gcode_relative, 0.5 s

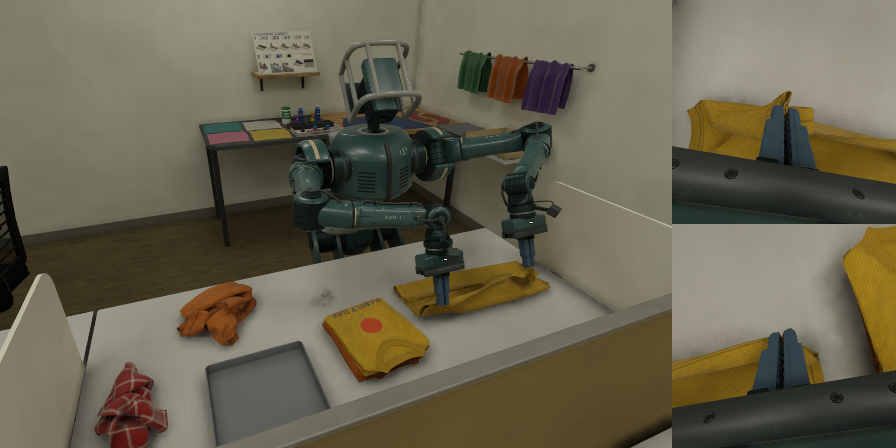R 526 -29 79, 35 -1 -94, 2 -100 2, 3. L 517 236 124, 43 0 -90, 5 -100 2, 3. Base. Camera 1192 -552 706, -83 30 -46, 34 94 0

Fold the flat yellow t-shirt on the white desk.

T1 G91 G1 X23.1 Y1.9 Z-3.0 A-0.2 B3.6 C0.0 S0.0
T2 G91 G1 X46.8 Y0.2 Z-4.8 A2.0 B4.2 C-8.0 S4.9
